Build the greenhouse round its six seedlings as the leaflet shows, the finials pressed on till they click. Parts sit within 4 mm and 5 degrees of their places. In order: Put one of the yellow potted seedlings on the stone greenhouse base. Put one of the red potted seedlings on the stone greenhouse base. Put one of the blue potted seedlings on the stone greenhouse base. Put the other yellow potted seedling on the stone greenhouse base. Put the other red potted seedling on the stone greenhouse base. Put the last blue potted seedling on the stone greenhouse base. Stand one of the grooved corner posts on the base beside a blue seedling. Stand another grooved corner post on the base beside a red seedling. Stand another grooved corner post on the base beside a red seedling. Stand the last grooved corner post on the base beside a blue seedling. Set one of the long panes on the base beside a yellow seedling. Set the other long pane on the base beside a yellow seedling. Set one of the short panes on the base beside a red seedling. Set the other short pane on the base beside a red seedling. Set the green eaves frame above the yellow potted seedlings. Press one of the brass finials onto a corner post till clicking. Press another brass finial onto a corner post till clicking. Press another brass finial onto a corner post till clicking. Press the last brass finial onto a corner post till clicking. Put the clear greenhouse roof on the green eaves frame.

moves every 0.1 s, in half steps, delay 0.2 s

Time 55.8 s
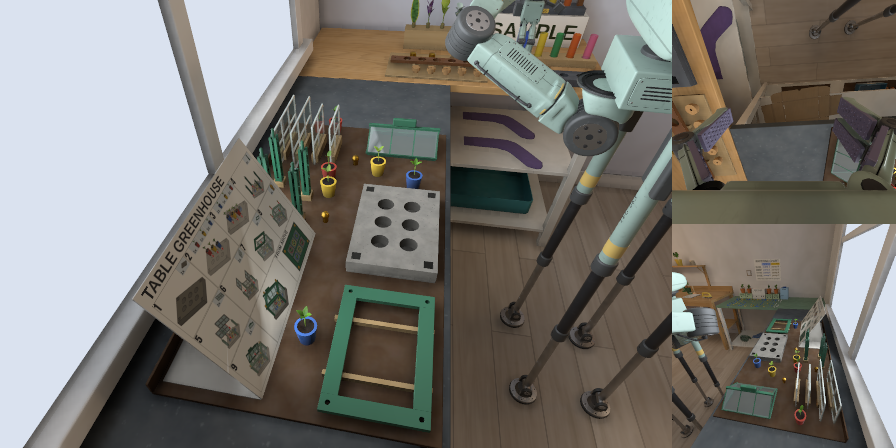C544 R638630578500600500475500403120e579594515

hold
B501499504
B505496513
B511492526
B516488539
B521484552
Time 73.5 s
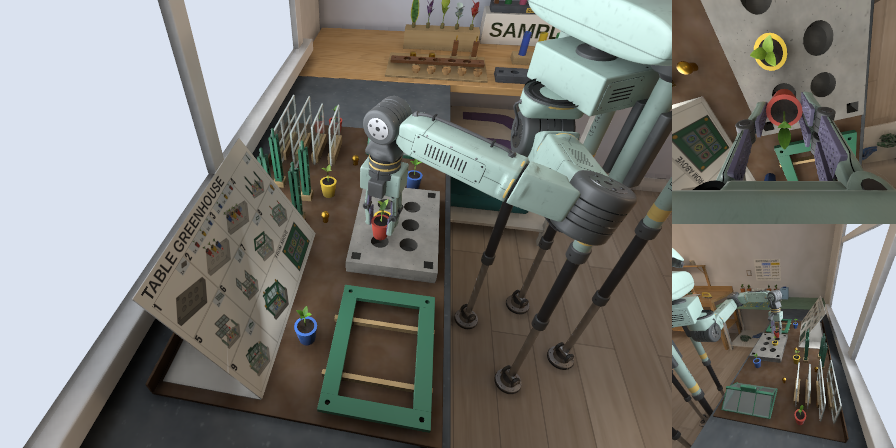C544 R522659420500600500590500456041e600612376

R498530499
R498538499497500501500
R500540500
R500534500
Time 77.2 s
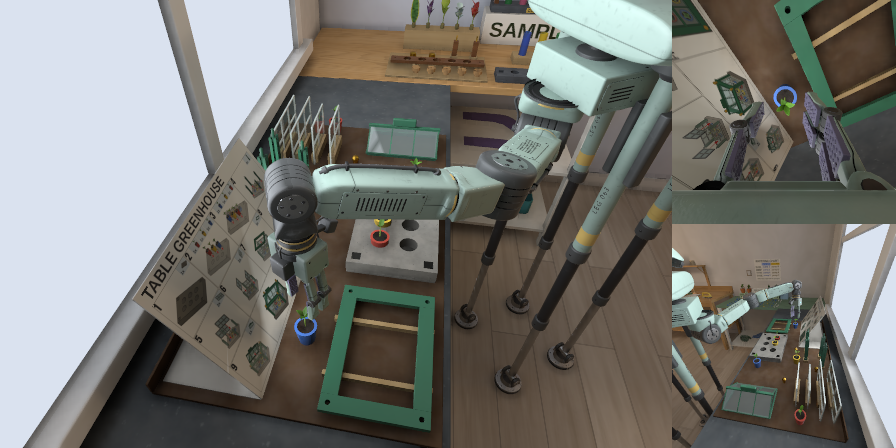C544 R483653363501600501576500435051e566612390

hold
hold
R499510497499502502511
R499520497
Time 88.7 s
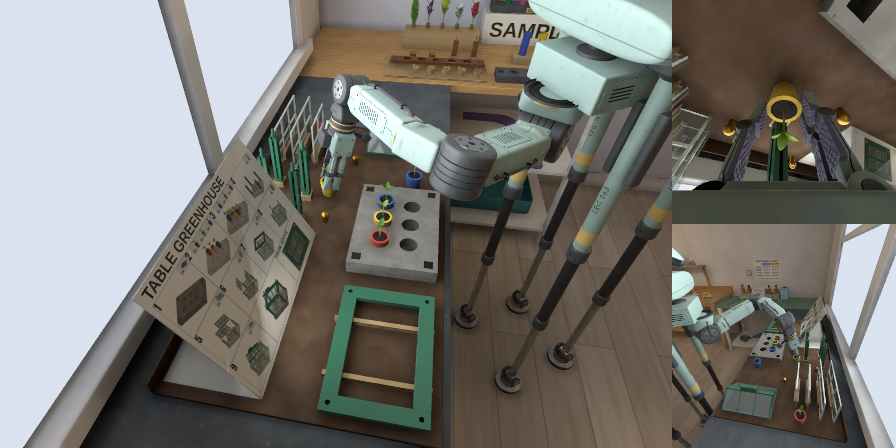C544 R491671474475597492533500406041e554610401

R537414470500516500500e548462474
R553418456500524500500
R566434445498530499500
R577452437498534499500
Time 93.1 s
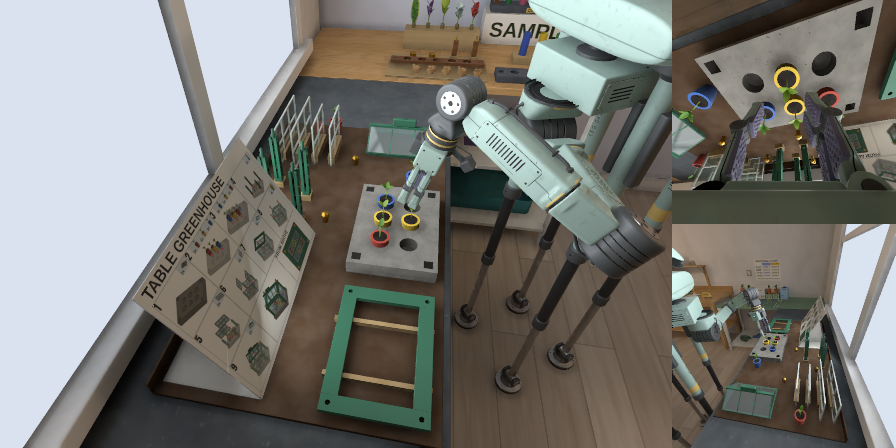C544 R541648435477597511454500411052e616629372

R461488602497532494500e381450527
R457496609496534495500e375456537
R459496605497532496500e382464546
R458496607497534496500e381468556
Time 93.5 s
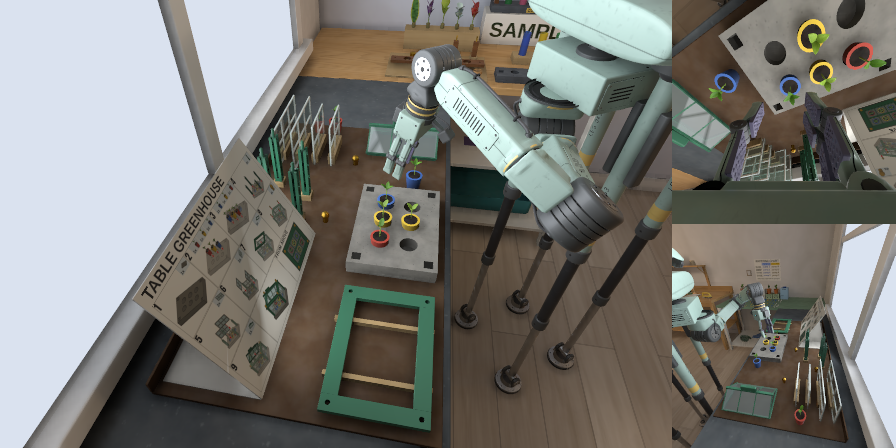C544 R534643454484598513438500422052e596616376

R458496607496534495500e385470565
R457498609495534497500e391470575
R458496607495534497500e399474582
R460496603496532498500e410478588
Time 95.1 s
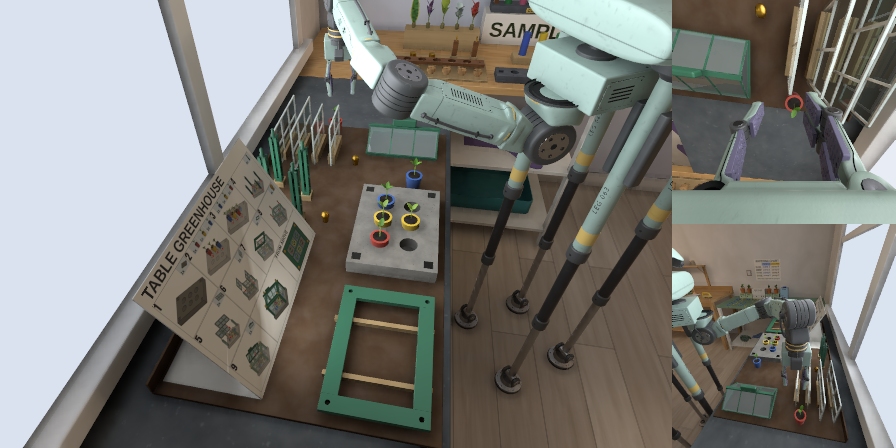C544 R501640541501600502400501505052e531602458

R485570528498510504500
R491556509
R496536503
R498516499502500501500
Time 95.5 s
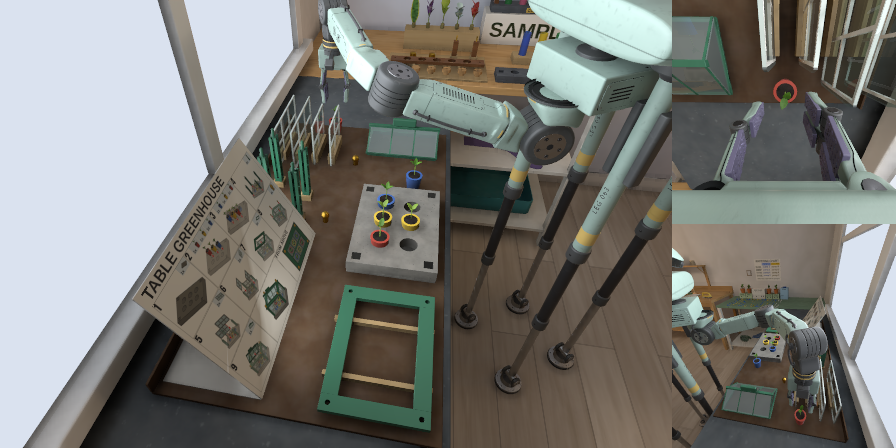C544 R496654553500600499402500519052e530608471

hold
hold
hold
R500508500500500500510
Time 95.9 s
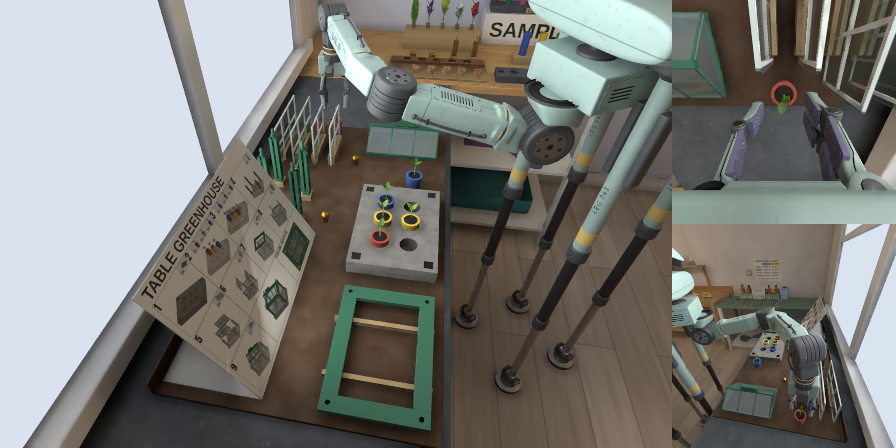C544 R495657553500600500402500519052e529610471

R501520498
R499538497
R499550497e495518493
R500554500
R500546500
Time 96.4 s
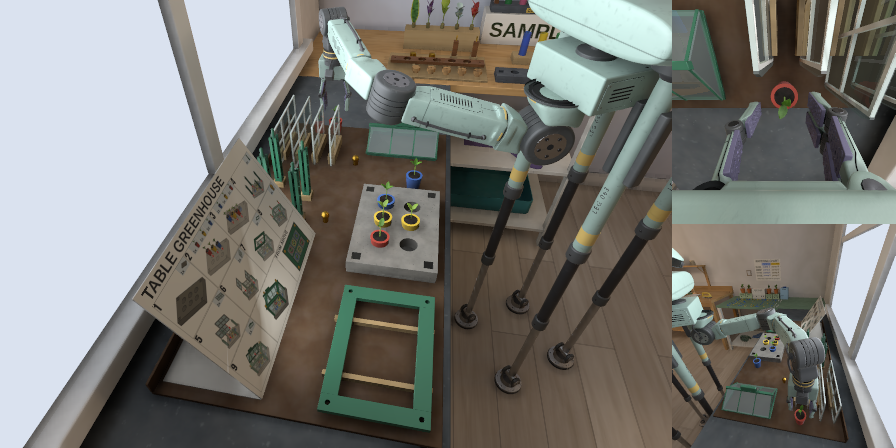C544 R496661553500600500402500519061e528613470

R500534500
R500522500
R500510500
R500504500
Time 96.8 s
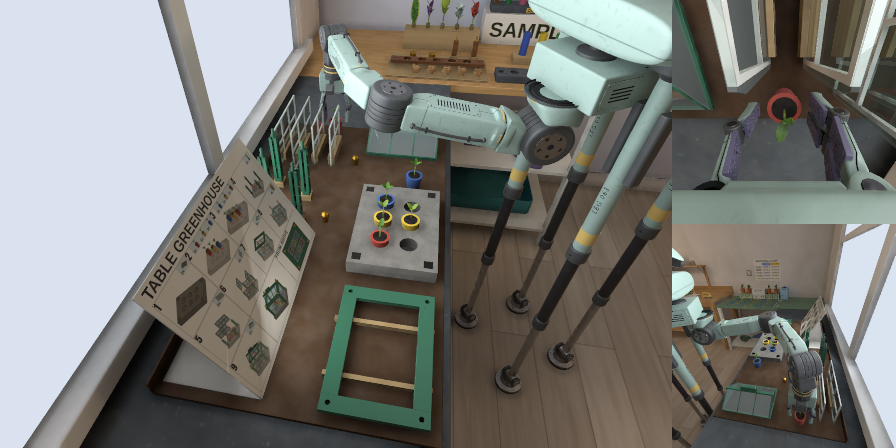C544 R496671553500600500402500519062e527617469

hold
hold
R500500500500498500460
R500500500500498500460
R500500500500500500460
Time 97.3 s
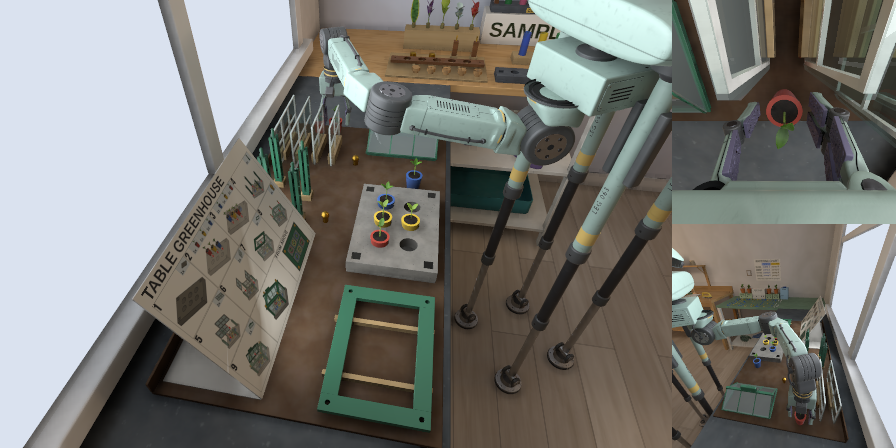C544 R496672553500600500402500519062e527618469

R500500500500500500460
R500500500500500500460
R500500500500500500460
R500500500500500500490
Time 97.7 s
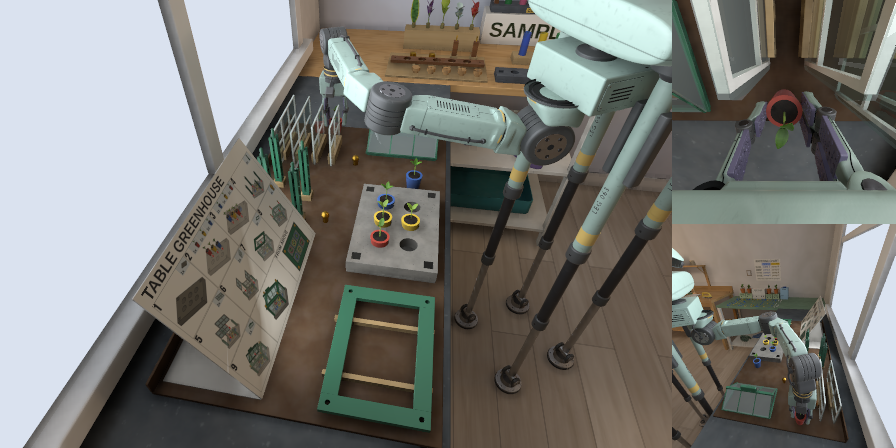C544 R496672553500600500402500518042e527618469

R500500500500500500490
R500498500500500500490
R500490500
R502478501
R509458500500502500500
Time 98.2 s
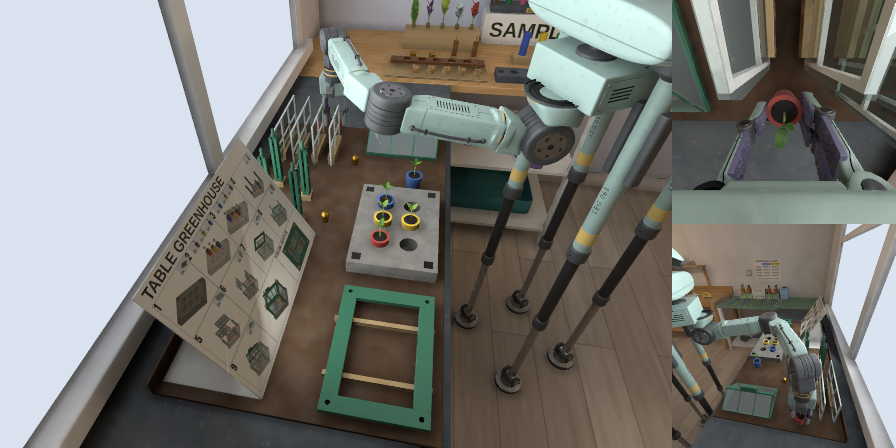C544 R496672553500600500402500518041e527618469

R517438498500506500500e506466497
R539426491500510500500e509458484
R560424485500514500500e510458473
R580438470498520499500e509466457
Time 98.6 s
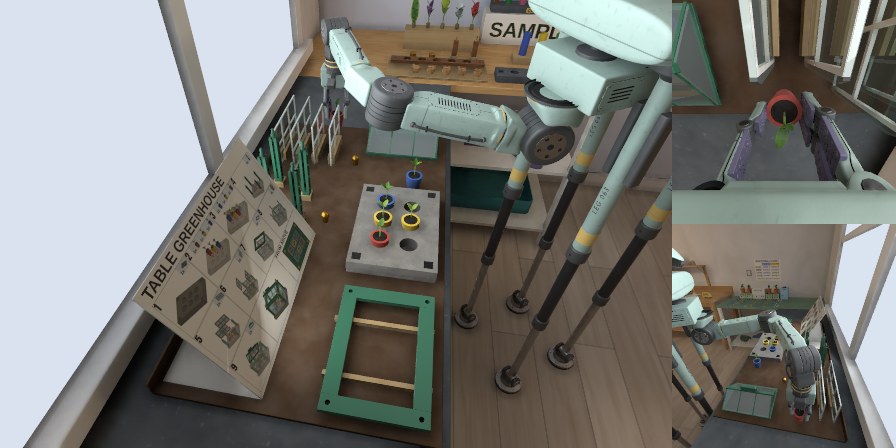C544 R497664553500600500402500520041e528614468

R586454458499524497500e509474446
R586472442499526497500e507486431
R582484428499526497500e510494423
R572492416499526497500e512502414
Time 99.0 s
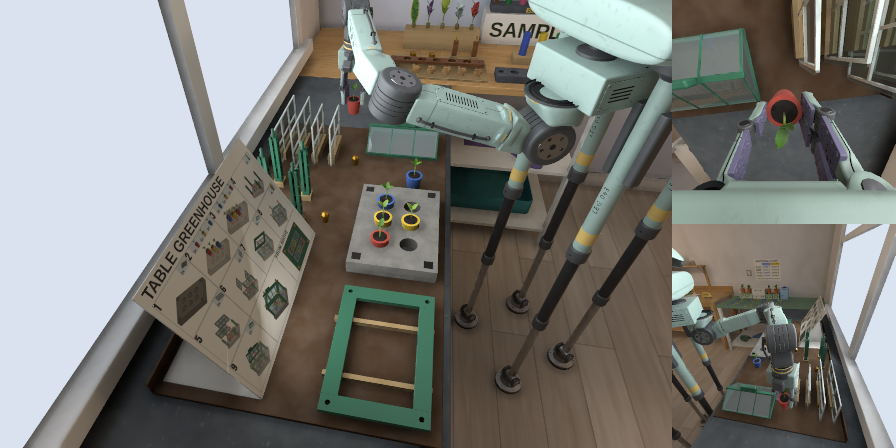C544 R512651547499600500406499533041e530606460

R562496411499526497500e516508411
R555496402499528497500e521514407
R548496399497528496500e528512406
R541496395496528498500e545490399
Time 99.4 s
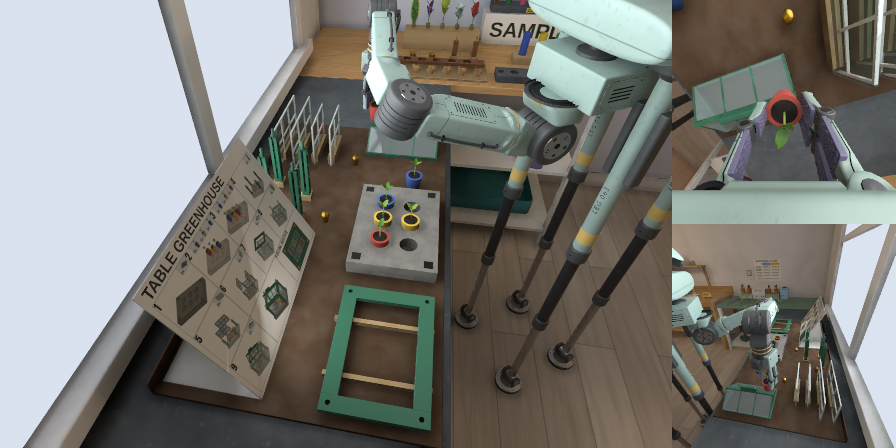C544 R528648530499600501414499550041e532606442

R535496394498526499500e553494397
R531496392498526499500e564494394
R528496390499528497500e573498398
R523496390499528497500e585494401
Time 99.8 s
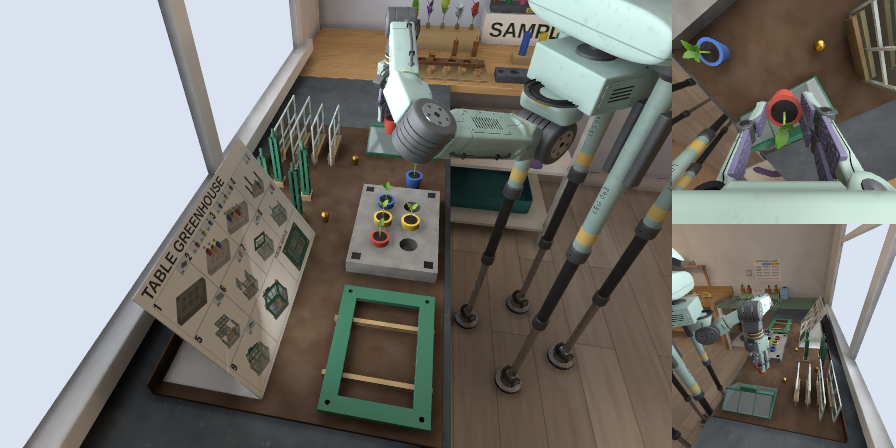C544 R536647509499600500425499566041e541606421

R520496388498528499500e591504403
R515496388498526499500e598506412
R513496387498526499500e614494418
R512496386498528499500e623492428
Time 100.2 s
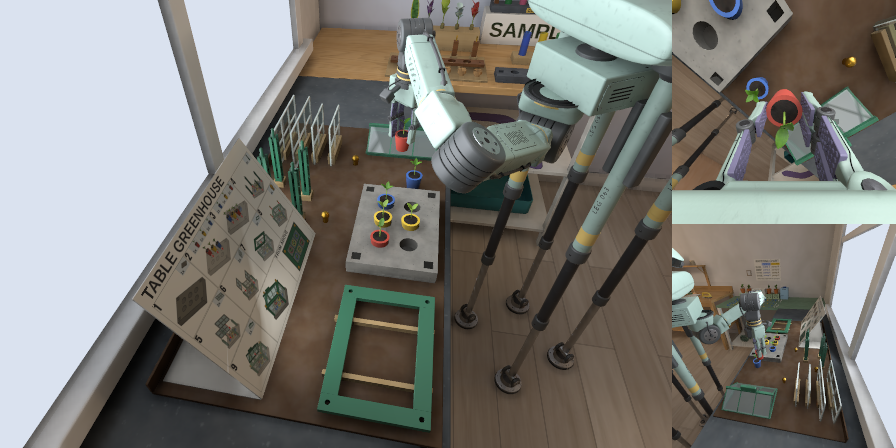C544 R541646486499600501440499580041e558606399

R511500390498526499500e621498440
R508514397498524499500e614504452
R504530409498522499500e597512464
R502546442498514499500e557526474
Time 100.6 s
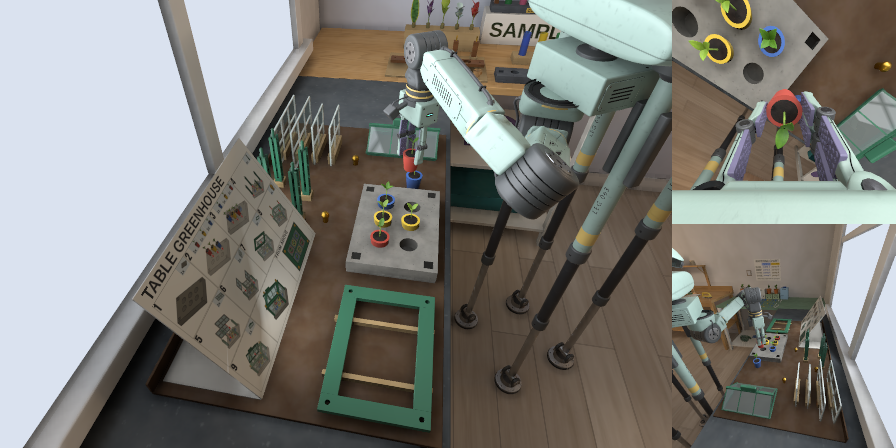C544 R543646466499600500454500589041e582606383

R501554469500508500500e528532486
R499548488
R499530497
R502514501
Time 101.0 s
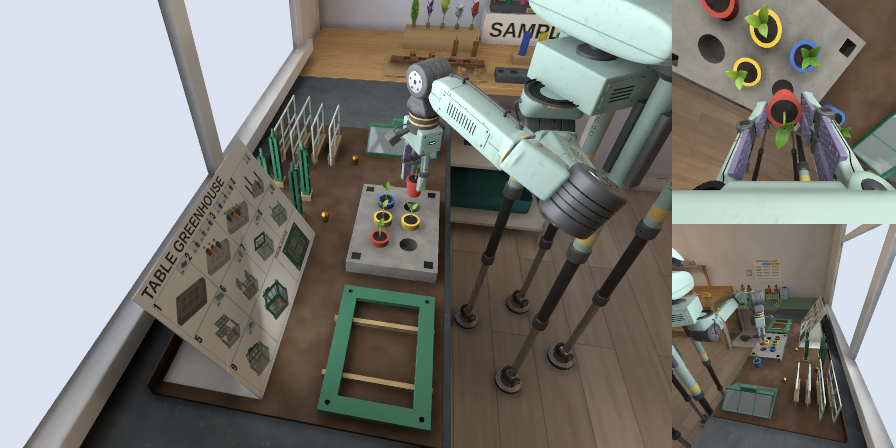C544 R544654449500600500467500594041e596611377

hold
hold
hold
R500508500
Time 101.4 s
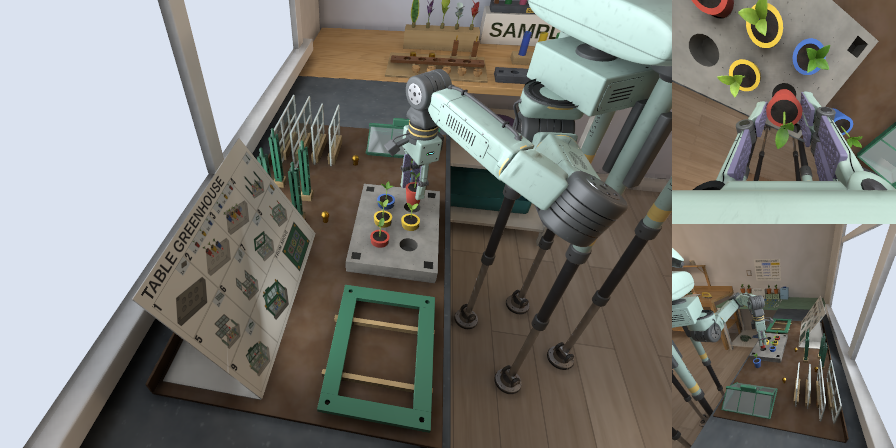C544 R544659449500600500467500594041e597614377

R500518500
R499530502
R499536502
R500538500e501514498
R501536498e503510499
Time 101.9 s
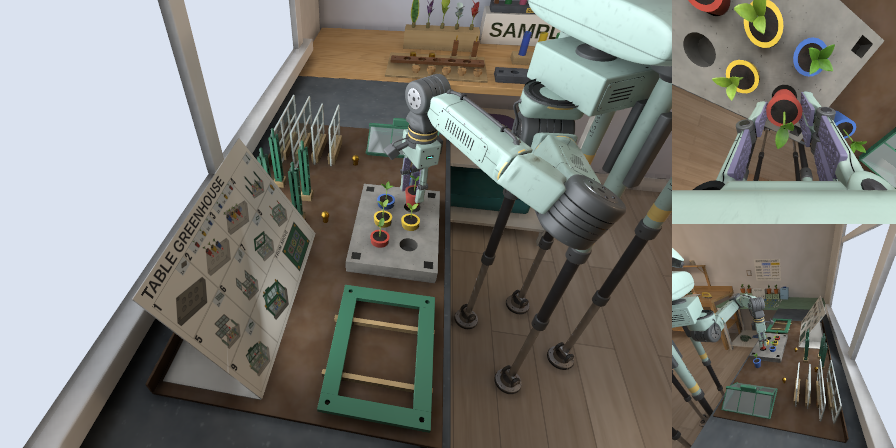C544 R544662449500600500467500594041e596616376

R500526500
R500516500
hold
R500502500
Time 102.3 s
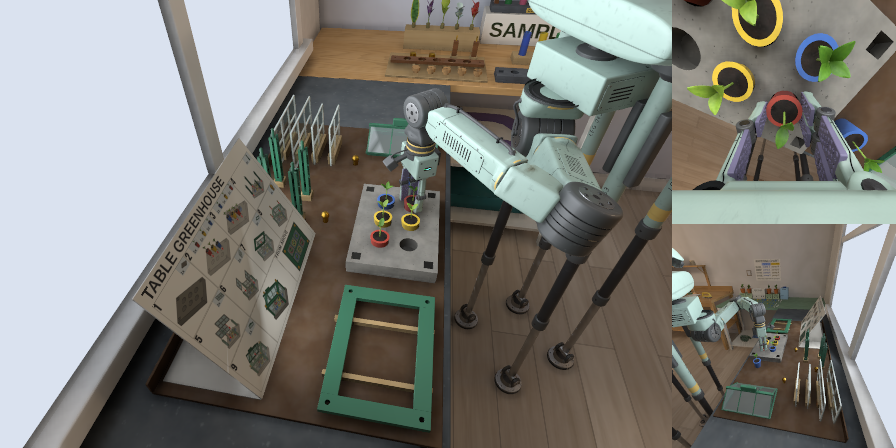C544 R544669449500600500467500594041e597618376

hold
hold
R500502500498500499510
hold
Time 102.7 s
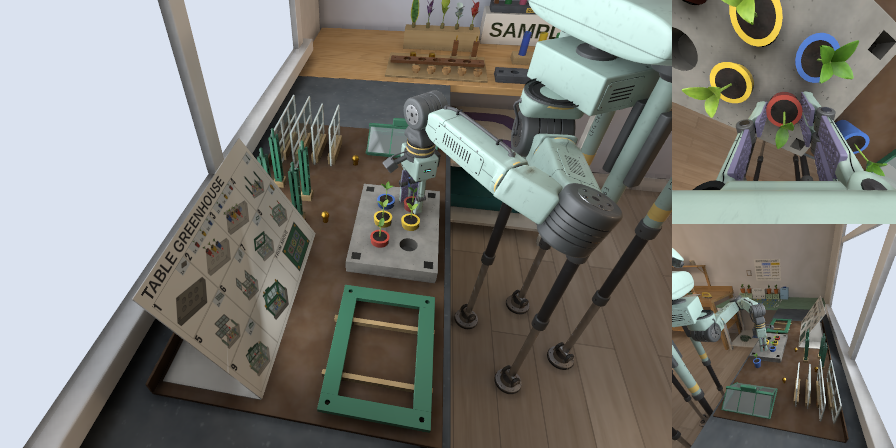C544 R544670449500600500467500594041e597619376

R500502500500500500500
hold
hold
hold
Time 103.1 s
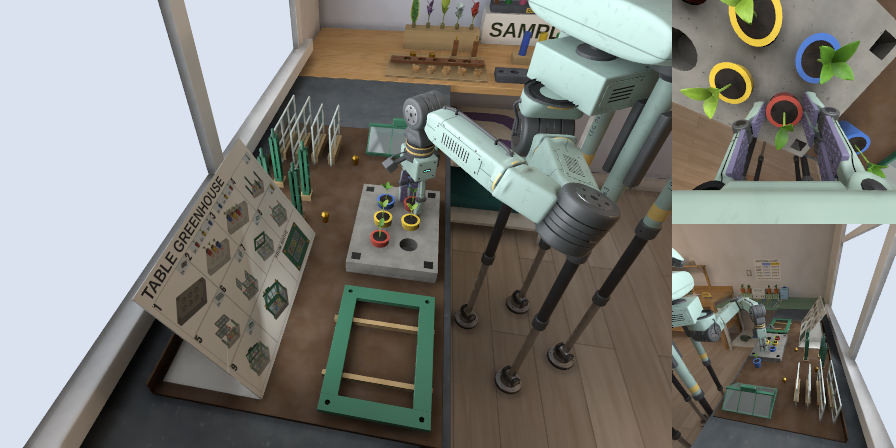C544 R544670449500600500467500594051e596619376

R500494500
R500486500
R500468500
R500446500
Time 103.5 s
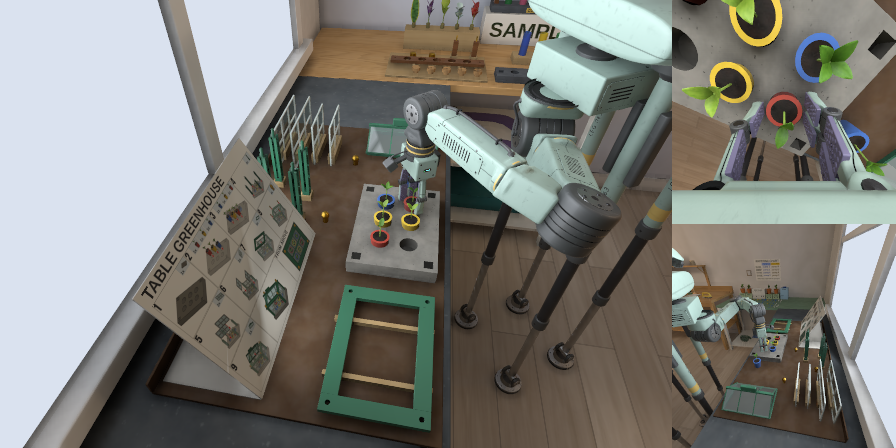C544 R544669449500600500467500594051e596619376

R501426503500498500500e500460509
R502416505500496500500e498450512
R501424514501490498500e491448516
R505440525500480496500
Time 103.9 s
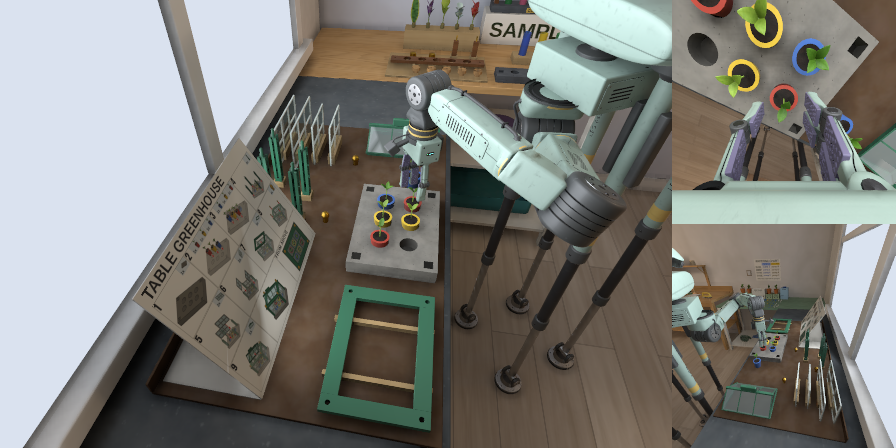C544 R544657449500600500466500594051e596614377

R505464537503472495500
R505482546504466493500
R506494548504462493500e481458522
R507502549504462493500e481466519
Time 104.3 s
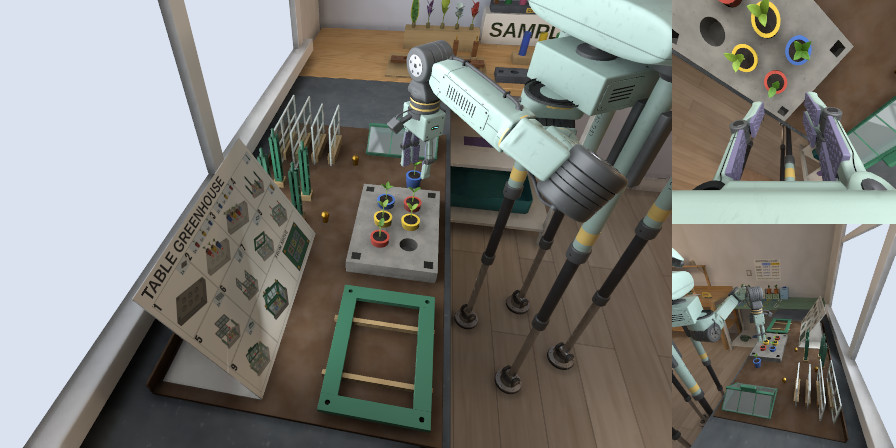C544 R545646455502600501452500588051e594603380

R507506549505462496500e468496512
R507510549506462497500e461512509
R507514549506462497500e459518508
R507516549507462495500e466510509
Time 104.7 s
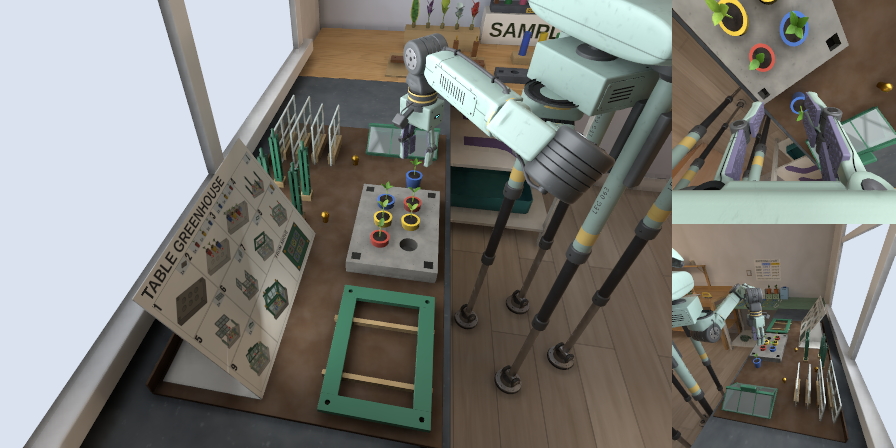C544 R547647466505600505430500571051e588597384

R506522544506466497500e470510509
R505530537505472498500e469522506
R504534527505480498500e474530502
R503530515503488499500e484520500
